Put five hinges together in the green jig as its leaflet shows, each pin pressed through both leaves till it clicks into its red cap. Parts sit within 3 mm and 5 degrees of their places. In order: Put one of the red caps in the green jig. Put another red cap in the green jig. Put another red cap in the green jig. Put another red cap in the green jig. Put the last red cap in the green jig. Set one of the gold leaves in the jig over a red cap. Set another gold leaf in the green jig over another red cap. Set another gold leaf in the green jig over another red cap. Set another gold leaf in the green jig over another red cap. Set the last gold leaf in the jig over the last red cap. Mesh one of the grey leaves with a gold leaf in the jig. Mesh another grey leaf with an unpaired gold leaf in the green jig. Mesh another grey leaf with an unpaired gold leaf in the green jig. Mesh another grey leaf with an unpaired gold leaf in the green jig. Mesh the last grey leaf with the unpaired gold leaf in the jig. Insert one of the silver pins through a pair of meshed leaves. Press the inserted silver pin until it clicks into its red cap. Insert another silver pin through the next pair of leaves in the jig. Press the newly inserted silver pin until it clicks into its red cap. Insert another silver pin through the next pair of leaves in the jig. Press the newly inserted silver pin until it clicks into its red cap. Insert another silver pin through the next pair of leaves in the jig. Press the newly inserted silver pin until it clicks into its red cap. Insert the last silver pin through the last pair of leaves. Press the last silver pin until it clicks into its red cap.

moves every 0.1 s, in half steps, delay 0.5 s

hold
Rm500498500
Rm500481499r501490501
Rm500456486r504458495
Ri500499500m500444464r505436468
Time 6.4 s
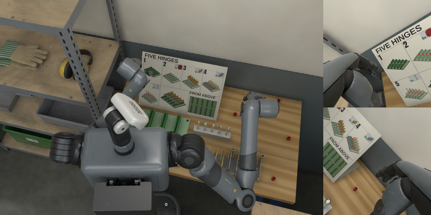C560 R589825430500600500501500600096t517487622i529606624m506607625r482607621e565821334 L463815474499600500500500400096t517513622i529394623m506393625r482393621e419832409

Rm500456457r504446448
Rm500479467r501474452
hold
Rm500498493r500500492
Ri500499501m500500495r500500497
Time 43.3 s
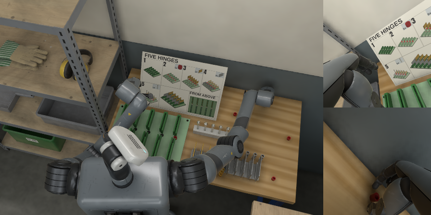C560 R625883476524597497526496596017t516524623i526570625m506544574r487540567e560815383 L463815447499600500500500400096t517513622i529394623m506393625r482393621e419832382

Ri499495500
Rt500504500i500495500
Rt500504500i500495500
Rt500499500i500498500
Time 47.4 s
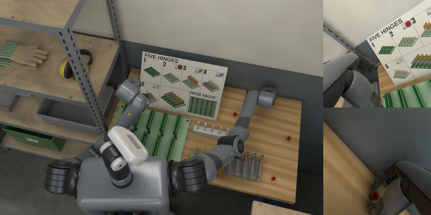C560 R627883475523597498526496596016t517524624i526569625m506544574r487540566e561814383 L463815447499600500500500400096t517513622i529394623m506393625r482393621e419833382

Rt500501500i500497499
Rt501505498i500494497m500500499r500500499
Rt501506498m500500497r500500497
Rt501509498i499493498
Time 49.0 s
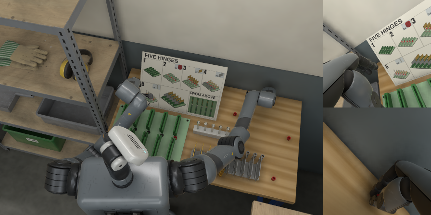C560 R627882475524597498526495596000t517537624i524551625m506544574r487540566e561815382 L463815447499600500500500400096t517513622i529394623m506393625r482393621e419832382

R507494492
hold
R500500500
hold
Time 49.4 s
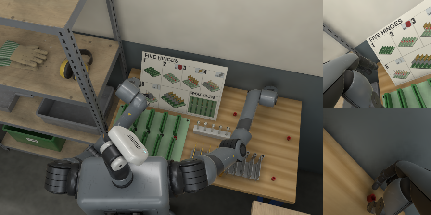C560 R628878474524597498526495596015t517524624i525569625m506544575r487540566e563816379 L463815447499600500500500400096t517513622i529394623m506393625r482393621e419832382

hold
hold
R502506505
R504514512
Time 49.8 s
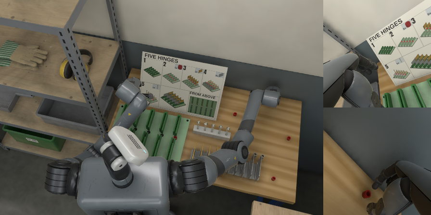C560 R630876472524597498527495596017t517523624i526570625m506544575r487540566e564816377 L463815447499600500500500400096t517513622i529394623m506393625r482393621e419832382

R503520514
R503524510
R500522504
R500516500
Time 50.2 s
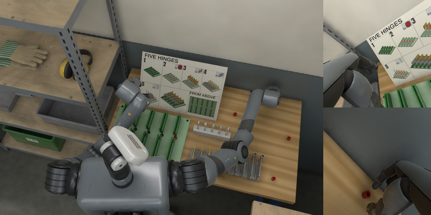C560 R630876472524597498526495596017t517523624i526570625m506544575r487540566e564815377 L463815447499600500500500400096t517513622i529394623m506393625r482393621e419832382

R501510498
hold
hold
Rt500503500i500497500
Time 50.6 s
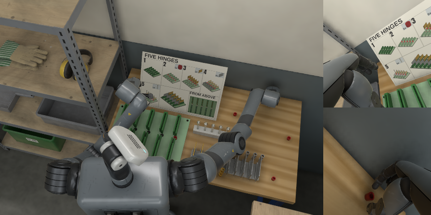C560 R631881475523597498526496596017t517523624i526570625m506544575r487540566e562811385 L463815447499600500500500400096t517513622i529394623m506393625r482393621e419832382

Rt500506500i500495500
Ri499495500
Rt500505500i499494500
Rt500504500i499494500
Rt500504500i499494500
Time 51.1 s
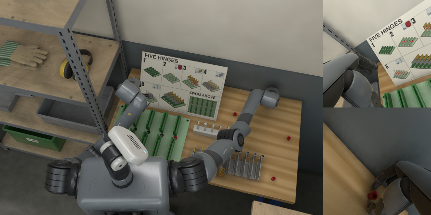C560 R631883475524597498526495596017t517523624i526570625m506544575r487540566e560809388 L463815447499600500500500400096t517513622i529394623m506393625r482393621e419832382

Rt500504500i499494500
Rt501503499i500496498
Rt501506498i499493497m500500497r500500497
hold
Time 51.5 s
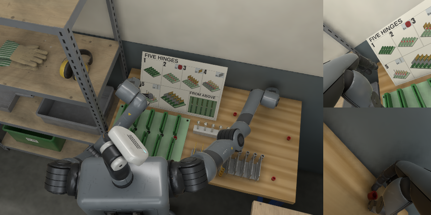C560 R631883475524597498526495596008t517529624i525563625m506544575r487540566e561809388 L463815447499600500500500400096t517513622i529394623m506393625r482393621e419832382

Rt501509498i499492498m500500497r500500497
R500498500m500500497r500500497
Rm500500497r500500497
hold
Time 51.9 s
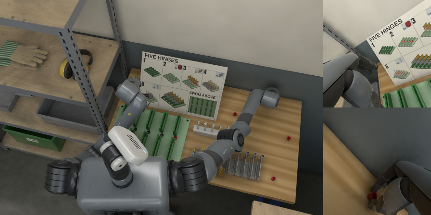C560 R631883475524597498526495596005t516530624i525560625m506544575r487540566e561809388 L463815447499600500500500400096t517513622i529394623m506393625r482393621e419832382

Rt503507499m500500497r500500497
R500498500
R500490500
R498478499500498500500t503507498m500500497r500501499
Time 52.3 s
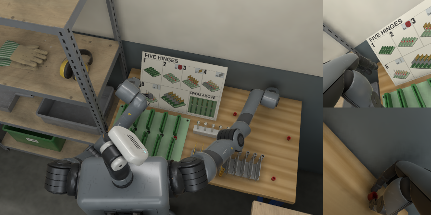C560 R631883474524597498526495596003t515532623i525560625m506544571r487540562e561809388 L463815447499600500500500400096t517513622i529394623m506393625r482393621e419832382

R487466495500496500500
R474458490500492500500
R451450482498484499500
R433442475500478500500
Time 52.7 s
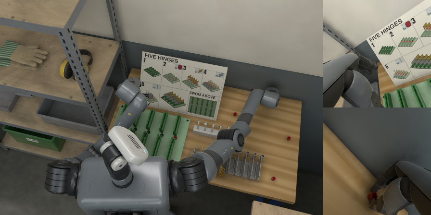C560 R631882475524597498526495596004t516531624i525559625m506544568r487540559e561809387 L463815447499600500500500400096t517513622i529394623m506393625r482393621e419832382

R423438471499474502500
R419436471499472502500
R416438473499472502500
R415442470497472501500e505512453
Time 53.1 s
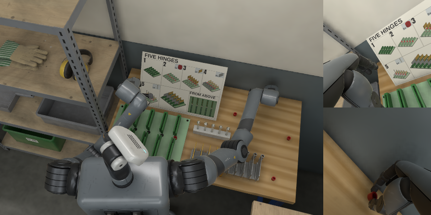C560 R628876474524597499523495597004t516531624i525559625m506544565r487541558e564815378 L463815447499600500500500400096t517513622i529394623m506393625r482393621e419832382

R411448469497472501500
R409454468499472502500
R406462467499472504500
R403470468499470504500
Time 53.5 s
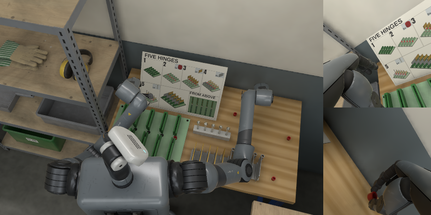C560 R613862468524597504505495600004t516531624i525559625m506544565r487541558e568823361 L463815447499600500500500400096t517513622i529394623m506393625r482393621e419832382

R401480467497470501500
R399486466497472501500
R400494464499472502500
R398500464499472502500
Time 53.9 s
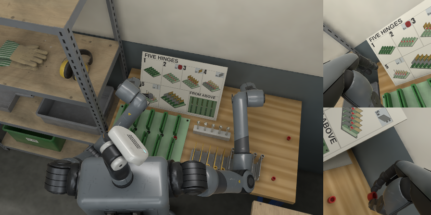C560 R591849460523597509482495598004t516531624i525559625m506544565r487541558e569825350 L463815447499600500500500400096t517513622i529394623m506393625r482393621e419832382

R398506466499472502500
R399510466499472502500
R399518466497472501500
R401524467497472501500e485512484
